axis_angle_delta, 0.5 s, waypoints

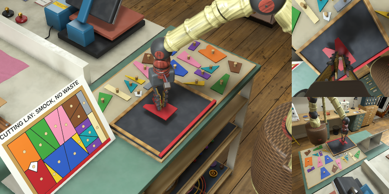R 530 276 104, 0 -1 -100, -51 -86 1, 12. Base. Camera -300 1231 1354, 50 -52 -69, -73 -69 -1

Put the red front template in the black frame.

position: -6.5 9.9 -0.8; rotation: 0.81 0.58 0.06 0.5; gripper: 0.0
base: 0.0 0.0 0.0
